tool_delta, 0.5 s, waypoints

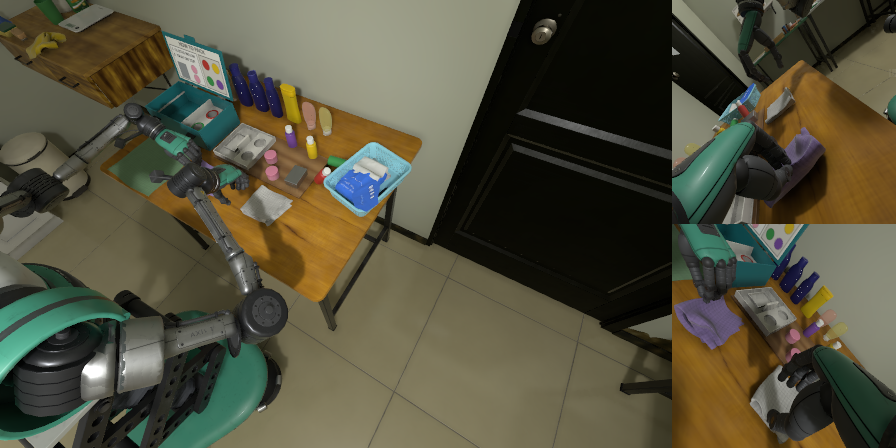R -352 695 532, 1 100 1, 19 -1 98, 39, tips 15 20 124, 21 74 126, 4 73 125, -13 74 121, -27 76 109. L -540 763 698, 21 97 -11, -85 24 46, 0, tips 16 -47 121, 17 -60 126, 4 -54 124, -12 -51 121, -28 -53 109. Base. Camera 1528, -6 86 51, 100 7 0

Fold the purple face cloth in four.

R500500500500500500501t500499500r500500500l500500500 L501544514510501500500t503477488i503521492m501508496r500500500l500500500 B500500500
